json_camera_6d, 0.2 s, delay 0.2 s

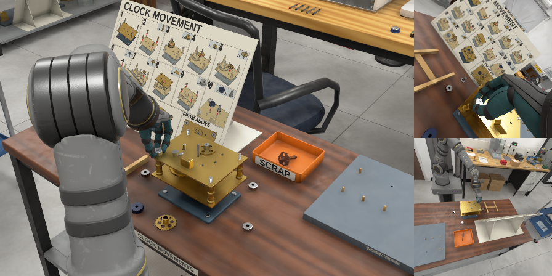R -99 22 992, 1 82 57, 49 -50 71, 10, tips 13 27 104, 20 48 105, 5 50 105. Base. Camera 702, -1 -82 -57
{"arm": {"position": [-0.099, 0.022, 0.992], "rotation": [-0.871, -0.269, 0.411, 0.491, -0.499, 0.714], "gripper": 0.010, "thumb": [0.013, 0.027, 0.104], "index": [0.020, 0.048, 0.105], "middle": [0.005, 0.050, 0.105]}, "base": [0.000, 0.000, 0.000]}

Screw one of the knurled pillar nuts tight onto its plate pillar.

{"arm": {"position": [-0.100, 0.021, 0.992], "rotation": [-0.357, -0.530, 0.769, 0.934, -0.210, 0.290], "gripper": 0.000, "thumb": [0.015, 0.044, 0.098], "index": [0.018, 0.040, 0.102], "middle": [0.005, 0.039, 0.100]}, "base": [0.000, 0.000, 0.000]}
